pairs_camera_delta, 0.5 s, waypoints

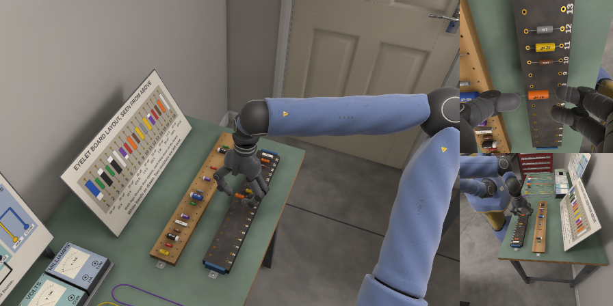R 24 135 1254, -8 80 60, 87 35 -35, 42, tips 0 -32 159, 15 34 160, -15 30 159. Base. Camera 1945, 0 -67 -75

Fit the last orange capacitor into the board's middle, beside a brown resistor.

position x=+16 y=+11 z=+16 rotation rx=+0.1 ry=+0.6 rz=-0.7 grip=-15 thumb thumb_x=+0 thumb_y=+3 thumb_z=-1 index index_x=+0 index_y=-4 index_z=-1 middle middle_x=+0 middle_y=+0 middle_z=+0
